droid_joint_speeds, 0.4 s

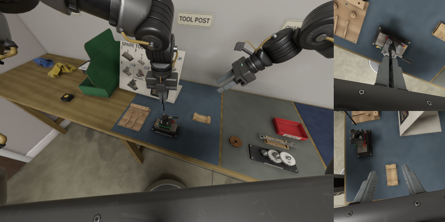R joints 100 60 -78 113 -72 23 81, 503 -270 245, 18 55 -82, 95 -31 0, 50. L joints 130 -4 -118 98 -53 35 4, 464 -15 215, 0 0 -100, -18 -98 0, 4. Torso joints 731. Base. Head -4 51. Camera 125 -6 559, 62 -5 -78, -8 -100 0

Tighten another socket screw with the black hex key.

[0.00, 0.00, 0.00, 0.00, 0.00, 0.00, 0.00, 0.55, -0.16, -0.04, 0.30, -0.16, -0.39, -0.06, 1.98, 1.00, 0.000, 0.000, 0.000, 0.000, 0.00, 0.00]
